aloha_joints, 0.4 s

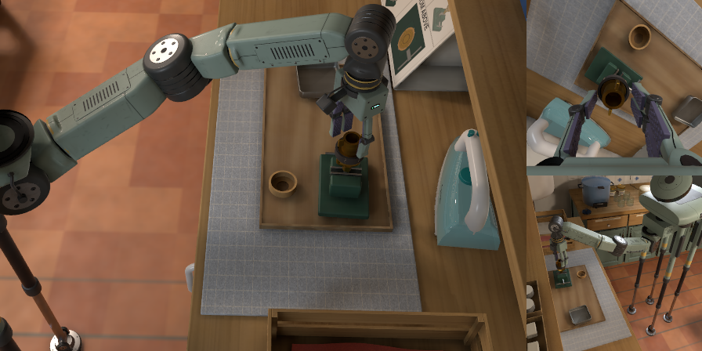R joints -15 112 77 46 82 114 129, 843 -106 169, 0 0 -100, -27 96 0, 56. Torso joints 618. Base. Camera 462 -837 1101, 17 58 -79, 96 -26 1
[-0.265, 1.948, 1.349, 0.807, 1.434, 1.985, 2.253, 0.46, 0.618, 0.000, 0.000, 0.000]

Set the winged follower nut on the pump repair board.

[-0.263, 1.948, 1.348, 0.799, 1.432, 1.988, 2.256, 0.21, 0.618, 0.000, 0.000, 0.000]
